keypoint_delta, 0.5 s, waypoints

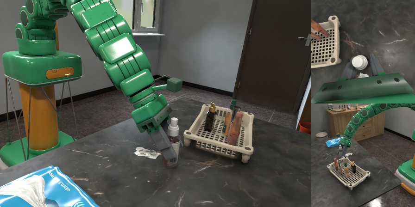R 61 271 434, 55 81 -23, -38 0 -93, 40. Camera 313, 3 35 94, 100 -8 0

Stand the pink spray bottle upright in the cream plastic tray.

R499474500499500495501500504
